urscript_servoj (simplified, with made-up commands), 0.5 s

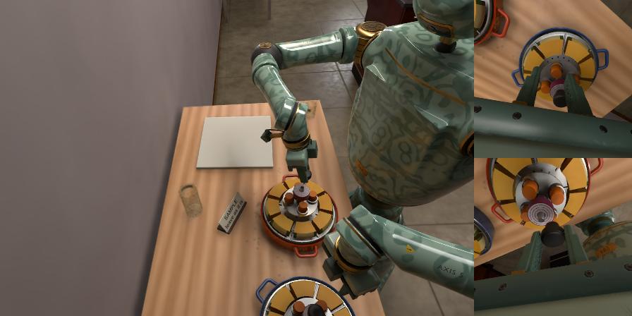R joints 92 16 -87 102 -112 105 85, 358 12 221, -22 12 -97, -53 -85 1, 32. L joints 119 60 -117 114 128 -96 80, 421 301 226, 0 0 -100, -3 100 0, 36. Torso joints 399. Base. Camera 648 454 867, -15 -65 -75, -95 30 -7
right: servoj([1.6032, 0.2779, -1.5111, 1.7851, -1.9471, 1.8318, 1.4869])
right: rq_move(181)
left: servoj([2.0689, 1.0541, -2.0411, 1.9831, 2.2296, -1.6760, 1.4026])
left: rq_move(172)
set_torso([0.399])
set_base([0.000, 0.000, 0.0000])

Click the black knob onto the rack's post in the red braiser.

right: servoj([1.5876, 0.2419, -1.5278, 1.7248, -1.9654, 1.8063, 1.4781])
right: rq_move(203)
left: servoj([2.0687, 1.0559, -2.0407, 1.9832, 2.2302, -1.6756, 1.4009])
set_base([0.000, 0.000, 0.0004])
